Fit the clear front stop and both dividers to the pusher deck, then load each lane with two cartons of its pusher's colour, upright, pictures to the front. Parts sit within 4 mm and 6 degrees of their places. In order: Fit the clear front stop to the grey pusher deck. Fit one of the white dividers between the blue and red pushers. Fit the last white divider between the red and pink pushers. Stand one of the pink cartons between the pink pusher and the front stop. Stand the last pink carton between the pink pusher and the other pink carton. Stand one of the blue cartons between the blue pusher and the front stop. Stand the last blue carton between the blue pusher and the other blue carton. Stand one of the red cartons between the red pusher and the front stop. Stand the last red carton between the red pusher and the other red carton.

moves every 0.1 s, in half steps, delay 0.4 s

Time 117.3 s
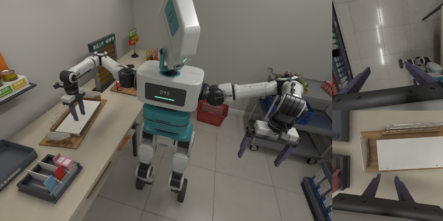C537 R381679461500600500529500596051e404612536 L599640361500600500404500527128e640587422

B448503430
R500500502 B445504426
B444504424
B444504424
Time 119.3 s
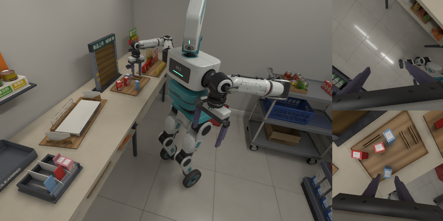C537 R447679606500600500583500556051e510612648 L553639391500600500442500582128e624587413

R502542500
R502552498
R500552500
R500544500e496506501
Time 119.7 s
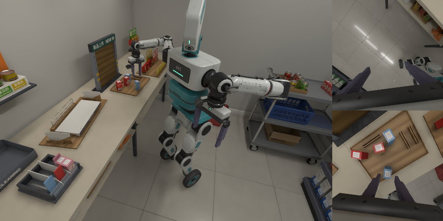C537 R447681606500600500583500556051e510612648 L554639391500600500442500582128e624587413

R500534500
R500524500
R500514500
hold
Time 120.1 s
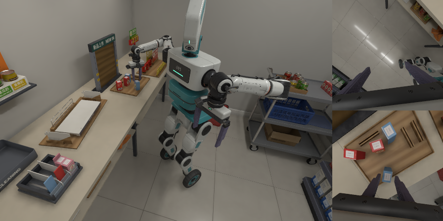C537 R447691606500600500583500556051e508612648 L554639391500600500442500582128e624587413

hold
R500500500500500500497
hold
hold
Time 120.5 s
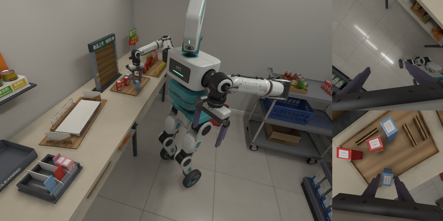C537 R447696606500600500583500556051e508612648 L554639391500600500442500582128e624587413

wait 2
R500500500500500500497
hold
R500500500500500500497
hold
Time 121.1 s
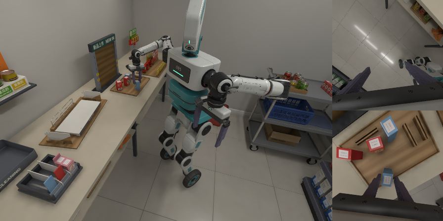C537 R447696606500600500583500556048e508612648 L554639391500600500442500582128e624587413

R500500500500500500497
hold
R500500500500500500497
hold
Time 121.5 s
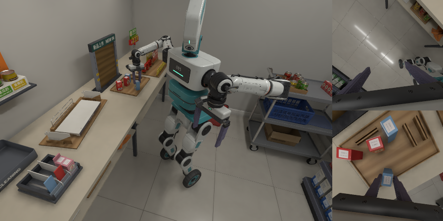C537 R447696606500600500583500556042e508612648 L554639391500600500442500582128e624587413

R500500500500500500497
hold
hold
hold
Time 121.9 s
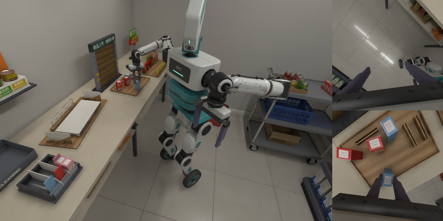C537 R447696606500600500583500556036e508612648 L554639391500600500442500582128e624587413

hold
R500486500
R500470500
R500446500
R500422500e510504500
R500404500e504506499
R495400495500498500500e490502500 Le500500500
R477418474502486500500e451500497
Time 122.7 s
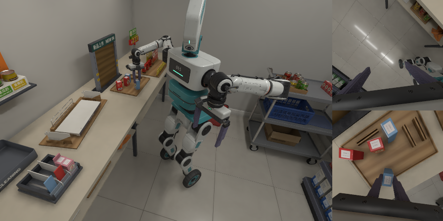C537 R447692606500600500583500556035e509612648 L554639391500600500442500582128e624587413

R456444451504474501500
R441468436504468501500
R436488430504466501500
R436496428505464503500
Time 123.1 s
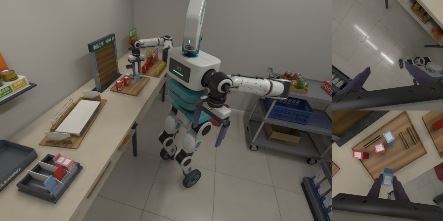C537 R447673606500600500583500556035e509612648 L554639391500600500442500582128e624587413

R436496427505462503500
R438494428504462501500
R442494429504464501500
R446494429505464503500
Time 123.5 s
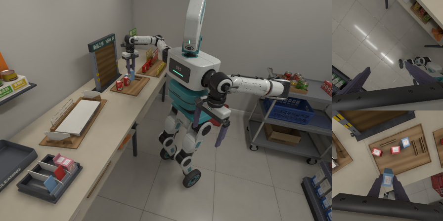C537 R435665593499600503568499573035e488612644 L554639391500600500442500582128e624587413

R450494430504464501500
R455496431506464501500
R457496431506464501500e441502436 Le500500500
R459496430506464501500
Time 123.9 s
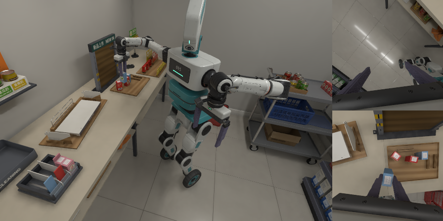C537 R422664578497600506545496589035e467613633 L554639391500600500442500582128e624587413

R463494432506464501500
R465496431506464501500
R467496431506464501500
R469496432506464499500
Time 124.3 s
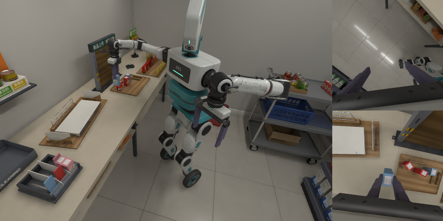C537 R412664562495599509519492598035e452615619 L553639391500600500442500582128e624587413

R471496432506464499500e473480434 Le500500500
R473496432506464499500e480472437
R475496431506464499500e484468434
R477496433508464499500
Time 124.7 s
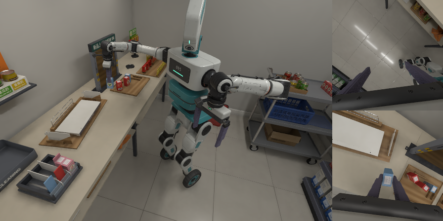C537 R404663547492599513491487599035e442615603 L554639391500600500442500582128e624587413

R476496437506466499500
R483498450504474499500
R490498467504482499500
R495498485
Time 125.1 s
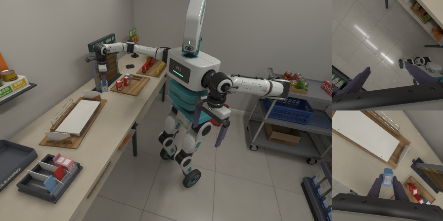C537 R398662532491598515464483592035e437610588 L554639391500600500442500582128e624587413

hold
hold
hold
B502500503
